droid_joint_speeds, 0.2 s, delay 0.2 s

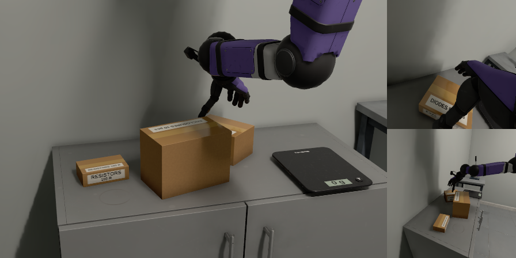R joints -18 10 78 46 -48 30, 531 32 121, 24 19 -95, 63 -78 0, 93, tips 15 -24 115, 21 118 110, 4 119 114, -13 119 111, -29 114 88. Torso joints 476. Camera -645 436 559, 89 -26 -37, -27 -96 2

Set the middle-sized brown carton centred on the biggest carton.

[0.07, -0.05, -0.28, -0.32, 0.26, 0.30, 0.00, 0.000, 0.031, 0.013, 0.000, -0.041, 0.027, 0.000, -0.047, 0.031, 0.000, -0.011, 0.006, -0.004, -0.028, 0.018, 0.000]
